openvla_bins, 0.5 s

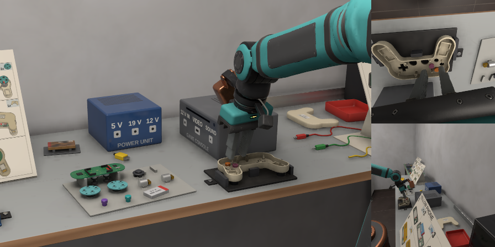R 114 63 1327, -15 84 52, -84 17 -52, 24. Camera 542, 1 -95 -32

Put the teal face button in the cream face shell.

75 111 86 115 78 98 56
